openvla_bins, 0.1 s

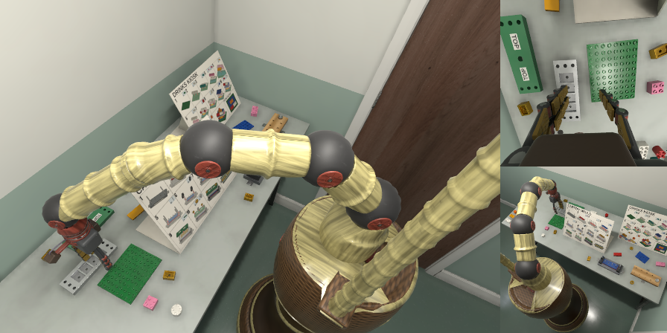R -469 285 903, -9 65 75, 88 41 -25, 68. Base. Camera 993, 11 -65 -75

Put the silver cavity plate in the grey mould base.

118 130 132 128 128 128 130 128 128 128
